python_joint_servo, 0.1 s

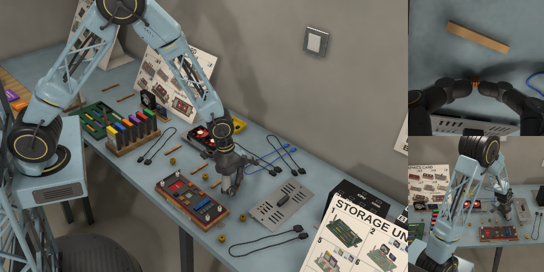R joints 10 32 -2 120 -3 13 -56, 663 -138 14, 23 -8 -97, 66 74 9, 7, tips 0 -17 158, 30 123 158, 0 13 160, -30 122 159. Torso joints 435. Base. Camera 275 -1038 983, 23 76 -61, 96 -28 0
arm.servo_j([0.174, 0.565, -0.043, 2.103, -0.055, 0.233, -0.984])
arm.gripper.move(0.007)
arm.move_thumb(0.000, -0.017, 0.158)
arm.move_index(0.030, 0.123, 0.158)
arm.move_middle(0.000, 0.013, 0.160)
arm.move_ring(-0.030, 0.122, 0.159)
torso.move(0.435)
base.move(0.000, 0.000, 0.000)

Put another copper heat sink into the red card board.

arm.servo_j([0.174, 0.562, -0.043, 2.103, -0.055, 0.235, -0.984])
arm.gripper.move(0.000)
arm.move_thumb(0.000, -0.015, 0.157)
arm.move_index(0.030, 0.116, 0.164)
arm.move_middle(0.000, 0.008, 0.158)
arm.move_ring(-0.030, 0.114, 0.165)
